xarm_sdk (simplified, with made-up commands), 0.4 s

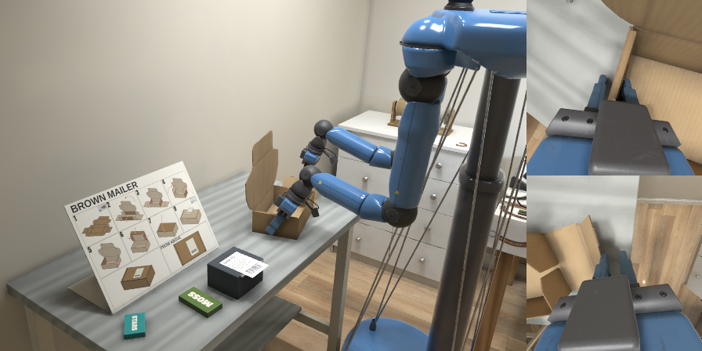R 512 -221 867, 29 0 -96, 3 -100 0, 21. L 490 176 828, 47 30 -83, 22 -95 -21, 30. Base. Camera -22 1484 1590, 36 -85 -38, -92 -40 3
right.set_servo_cartesian([511.7, -221.2, 866.5, 179.8, -17.1, 1.5])
right.set_gripper_position(193)
left.set_servo_cartesian([490.3, 176.4, 827.9, -165.6, -30.8, 5.8])
left.set_gripper_position(269)
base.move(0.0, 0.0, 0.0)

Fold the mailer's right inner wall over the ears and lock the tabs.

right.set_servo_cartesian([513.0, -219.8, 864.0, 180.1, -16.9, 1.4])
right.set_gripper_position(197)
left.set_servo_cartesian([491.0, 177.0, 819.2, -165.1, -32.0, 5.6])
left.set_gripper_position(232)
